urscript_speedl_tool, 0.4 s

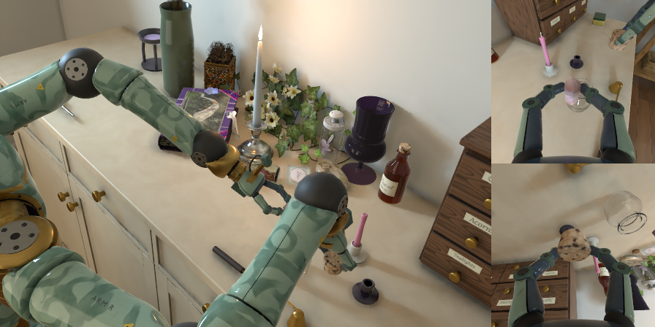R 166 549 485, 30 93 23, -60 0 80, 28, tips 0 -19 96, 0 20 96. L 98 556 605, 82 46 -35, -39 0 -92, 13, tips 0 11 96, 0 -12 96. Camera 1486, 3 61 80, 100 -5 0

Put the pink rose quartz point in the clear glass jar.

speedl(in_tool([0.000, 0.000, 0.000, 0.00, 0.00, 0.00]), a=5) # right
rq_move(213) # right
set_thumb([0.000, 0.000, 0.000]) # right
set_index([0.000, 0.000, 0.000]) # right
speedl(in_tool([0.024, 0.035, 0.058, 0.00, 0.00, 0.00]), a=5) # left
rq_move(254) # left
set_thumb([0.000, 0.000, 0.000]) # left
set_index([0.000, 0.000, 0.000]) # left
